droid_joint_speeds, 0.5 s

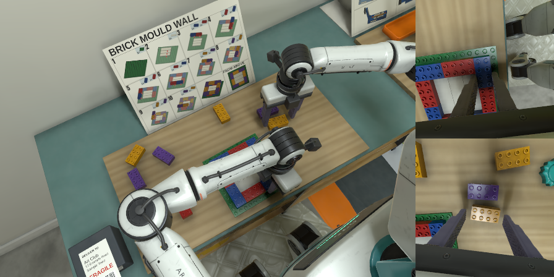R joints 85 41 -85 100 -93 93 -104, 466 -184 60, 0 0 -100, -29 -96 0, 78. L joints 90 8 -93 108 89 -87 6, 325 -31 49, 0 1 -100, -100 8 0, 30. Torso joints 321. Base. Camera 206 196 834, 39 -19 -90, -56 -83 -6

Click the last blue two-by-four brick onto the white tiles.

[0.00, 0.00, 0.00, -0.01, 0.00, 0.00, 0.00, 0.39, -0.02, -0.03, -0.04, -0.02, -0.03, 0.00, 0.01, 1.00, -0.001, 0.000, 0.000, 0.000]
